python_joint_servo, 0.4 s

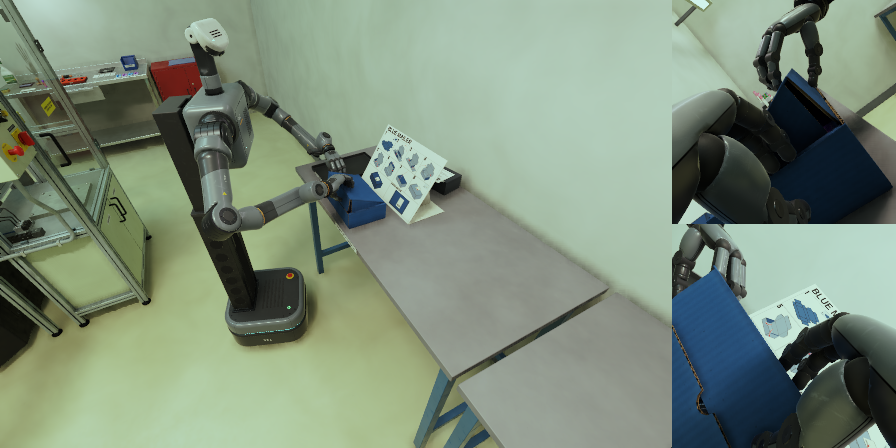R joints 3 63 -44 124 15 -9 19, 489 -107 1007, 46 31 -83, 45 73 51, 55, tips 18 13 124, 27 88 125, 6 81 124, -15 78 121. L joints 19 62 -58 97 -24 31 66, 474 94 961, 17 -52 -84, -25 80 -55, 35, tips 17 -21 123, 26 -73 124, 6 -73 125, -15 -73 121. Torso joints 792. Base. Camera 403 -1185 1737, 3 77 -64, 99 -9 -5
right.servo_j([0.050, 1.100, -0.761, 2.167, 0.253, -0.160, 0.326])
right.gripper.move(0.055)
right.move_thumb(0.018, 0.013, 0.124)
right.move_index(0.027, 0.088, 0.125)
right.move_middle(0.006, 0.081, 0.124)
right.move_ring(-0.015, 0.078, 0.121)
left.servo_j([0.337, 1.081, -1.006, 1.690, -0.421, 0.538, 1.151])
left.gripper.move(0.035)
left.move_thumb(0.017, -0.021, 0.123)
left.move_index(0.026, -0.073, 0.124)
left.move_middle(0.006, -0.073, 0.125)
left.move_ring(-0.015, -0.073, 0.121)
torso.move(0.792)
base.move(0.000, 0.000, 0.000)

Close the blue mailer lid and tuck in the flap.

right.servo_j([0.081, 1.117, -0.793, 2.165, 0.269, -0.178, 0.326])
right.gripper.move(0.039)
right.move_thumb(0.015, 0.016, 0.124)
right.move_index(0.026, 0.081, 0.125)
right.move_ring(-0.016, 0.078, 0.121)
left.servo_j([0.356, 1.082, -1.028, 1.683, -0.432, 0.529, 1.172])
left.gripper.move(0.032)
left.move_index(0.026, -0.073, 0.125)
left.move_middle(0.006, -0.066, 0.122)
left.move_ring(-0.015, -0.074, 0.121)
